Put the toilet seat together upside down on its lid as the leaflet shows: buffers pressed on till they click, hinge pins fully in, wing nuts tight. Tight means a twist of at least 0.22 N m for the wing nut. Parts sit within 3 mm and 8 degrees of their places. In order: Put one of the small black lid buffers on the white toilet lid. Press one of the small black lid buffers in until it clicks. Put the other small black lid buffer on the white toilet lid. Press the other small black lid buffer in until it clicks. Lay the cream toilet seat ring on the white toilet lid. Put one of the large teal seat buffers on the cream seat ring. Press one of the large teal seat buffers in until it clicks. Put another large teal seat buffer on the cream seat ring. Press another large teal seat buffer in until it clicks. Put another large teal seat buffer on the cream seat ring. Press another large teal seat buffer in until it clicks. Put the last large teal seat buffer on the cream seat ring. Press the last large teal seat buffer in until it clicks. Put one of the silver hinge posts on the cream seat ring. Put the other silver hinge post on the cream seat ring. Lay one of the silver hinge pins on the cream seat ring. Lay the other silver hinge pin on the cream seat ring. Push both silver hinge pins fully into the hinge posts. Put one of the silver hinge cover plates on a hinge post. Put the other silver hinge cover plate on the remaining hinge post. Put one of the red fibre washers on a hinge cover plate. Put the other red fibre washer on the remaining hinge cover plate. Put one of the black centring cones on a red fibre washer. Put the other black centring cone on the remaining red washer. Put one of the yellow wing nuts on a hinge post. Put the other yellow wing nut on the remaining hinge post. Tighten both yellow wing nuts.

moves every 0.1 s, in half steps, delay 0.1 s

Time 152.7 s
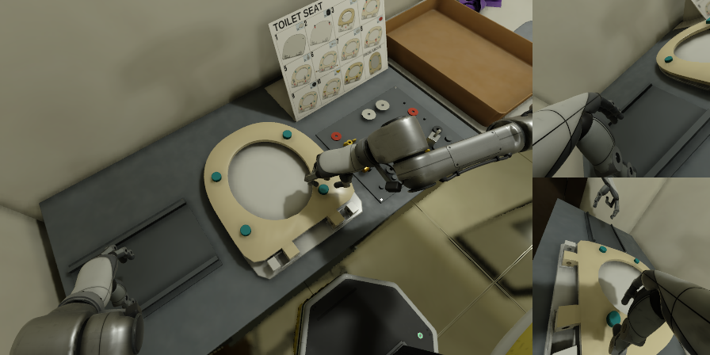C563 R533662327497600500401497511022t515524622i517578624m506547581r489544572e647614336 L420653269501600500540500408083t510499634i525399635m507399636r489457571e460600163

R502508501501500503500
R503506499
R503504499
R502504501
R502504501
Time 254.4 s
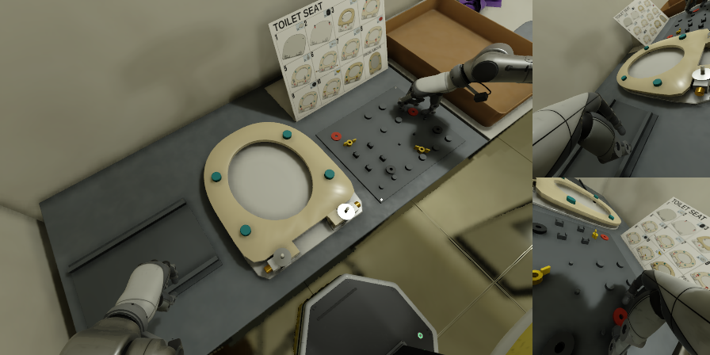C563 R614677399501600500404501528026t515521622i517579623m507547580r490543572e688588333 L445652264500600500507500400005t516465635i517435635m507453581r489457571e462593153

hold
Rt500502500i500499501
Rt501505500i501496501
Rt501505500i501496500
R502502497t501505500i501495500
Rt501505500i500495500
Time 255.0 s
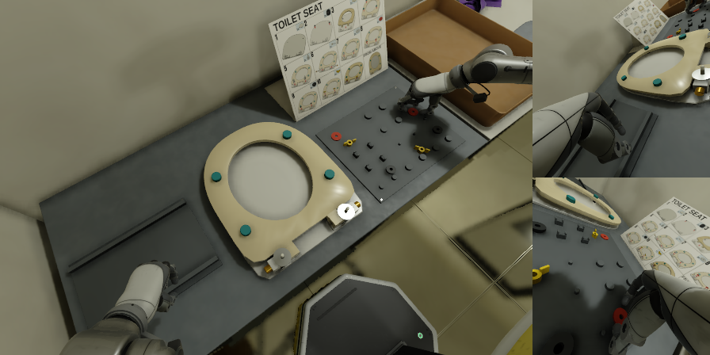C563 R614677399501600500404501528020t516525622i517576623m507547580r490543572e688588333 L445652264500600500507500400005t516465635i517435635m507453581r489457571e462593153

Rt501505500
Rt501505500i500496501
Rt501505500i501496501
Rt500501500i500499500
Rt500505498i500496498m500500498r500500498
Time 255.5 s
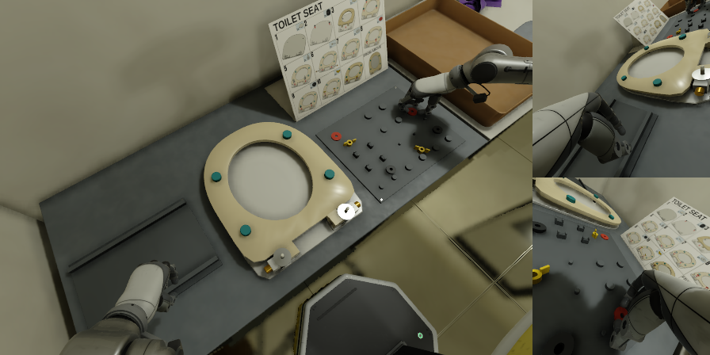C563 R614677399501600500404500528012t516531623i518572624m507547580r490543572e688588333 L445652264500600500507500400005t516465635i517435635m507453581r489457571e462593153

Rt500505498m500500497r500500497
Rt501506498i501494498m500500496r500500497
Rt500507498i501493498m500500497r500500497
Rt500508498i501492498m500500497r500500497
Rt501509498i502491498m500500497r500500497
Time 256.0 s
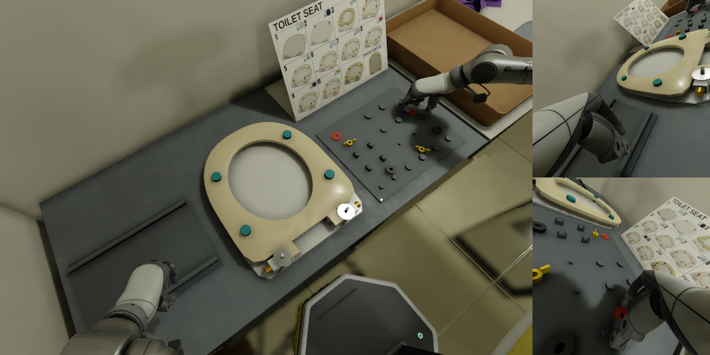C563 R614677399501600500404501528012t517531622i518572623m507547576r490544567e688588333 L445652264500600500507500400005t516465635i517435635m507453581r489457571e462593153

R502498497
R502490497t501510497i502490497m500500497r500501498
R499480497t501511496i501489496m500500497r500501498
R491468489t501512496i501488495r500501498
R478460475t501513496i501487495m500501498r500501498
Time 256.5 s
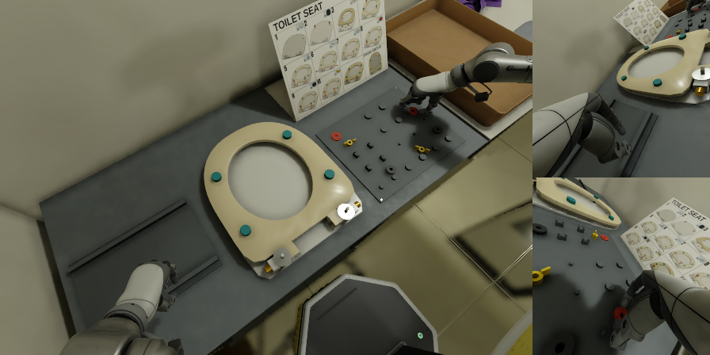C563 R614674398501600500404501528012t517532623i518572624m507547571r490544564e690586333 L445652264500600500507500400005t516465635i517435635m507453581r489457571e462593153

R460460456499498502500
R442466439t501513496i502487495m500501498r499501498
R434474430497498501500
R430480428
R432484427t501513496m500500499r500501499
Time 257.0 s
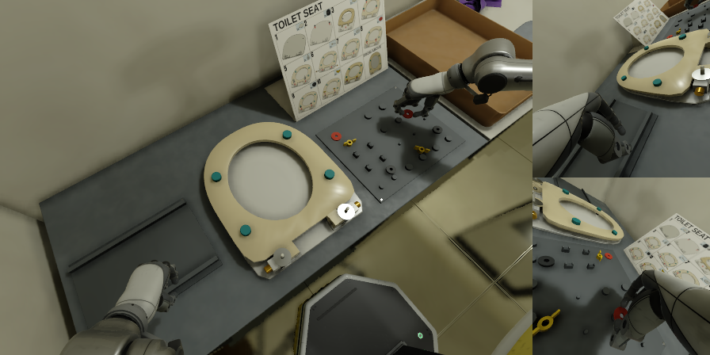C563 R600666384501600499404501527012t517532623i518572624m507548568r489546561e691587331 L445652264500600500507500400005t516465635i517435635m507453581r489457571e461593153

R432484427497498501500t501513496
R432482427t501513496
R430482428499498502500t501513496
R430484428498498503500t501513496
R432484427496498502500t501513496
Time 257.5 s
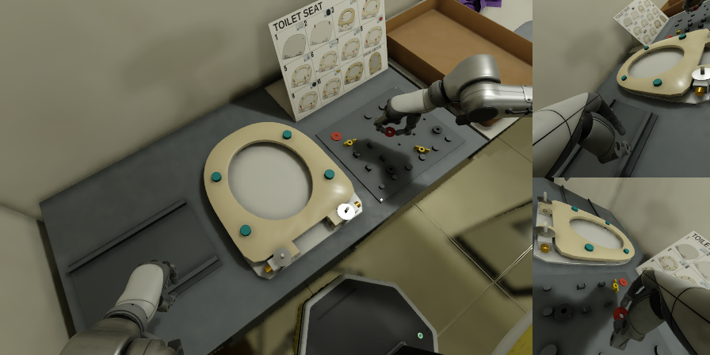C563 R580661364500600497403501526012t517532623i518572624m507548568r489547560e684600327 L445652264500600500507500400005t516465635i517435635m507453581r489457571e461593153

R432484427t501513496
R433482428497498501500t501513496
R432482427t501513496
R432484427497498501500t501513496
R430484428t501513496
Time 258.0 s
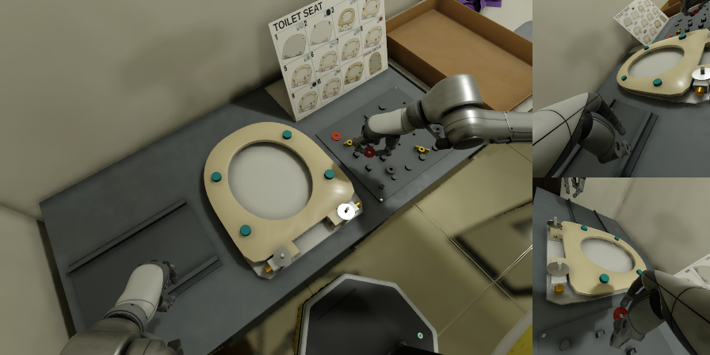C563 R561657344500600495403501525012t517532623i518572624m507548568r489547560e670613325 L445652264500600500507500400005t516465635i517435635m507453581r489457571e461593153

R430484428499498502500t501513496
R433484428499498502500t501513495
R433484428497498501500t501513495
R433488428497498501500t501513495
R433494428t501513496
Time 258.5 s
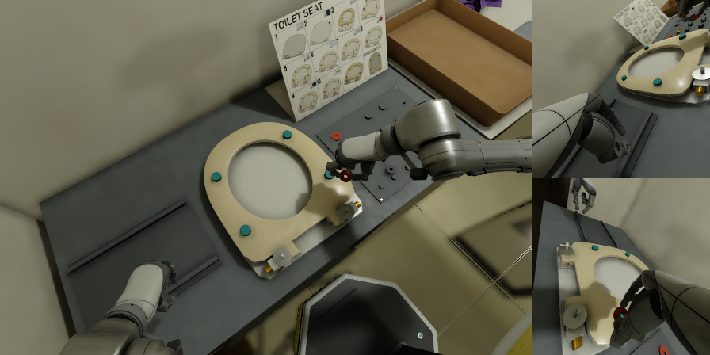C563 R541653325500600493403501523012t517532623i518572624m507548568r489547560e649625321 L445652264500600500507500400005t516465635i517435635m507453581r489457571e461593153

R432500427499498502500t501513496
R432504427497496501500t501513496
R433504428t501513496
R433502428t501513496
R433504428499498502500t501513495
